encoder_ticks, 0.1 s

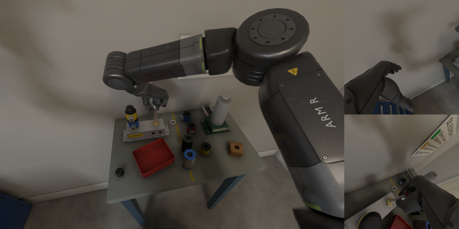R joints 121 5 -114 82 89 -97 131, 539 -45 940, 0 0 -100, 50 -87 0, 2, tips 15 34 124, 16 59 126, 6 44 63, -10 42 56, -22 41 51. L joints 120 63 -64 94 85 -105 29, 468 370 1187, 0 0 -100, -100 0 0, 96, tips 15 12 123, 21 -106 124, 4 -106 125, -13 -107 122, -28 -104 102. Torso joints 216. Base. Head -12 38. Camera 137 -15 1305, 69 -17 -70, -21 -98 3
3420,2100,748,2985,3065,945,3542,2,15,34,124,16,59,126,6,44,63,-10,42,56,-22,41,51,3418,2761,1320,3115,3010,858,2378,96,15,12,123,21,-106,124,4,-106,125,-13,-107,122,-28,-104,102,216,0,0,2048,1907,2481

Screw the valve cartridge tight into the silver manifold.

3439,2200,749,3140,2937,1110,3317,4,15,32,124,16,60,126,6,44,64,-10,42,56,-21,41,51,3414,2762,1319,3116,3010,862,2378,96,15,12,123,21,-106,124,4,-106,125,-13,-107,122,-28,-104,102,218,0,0,2048,1907,2480
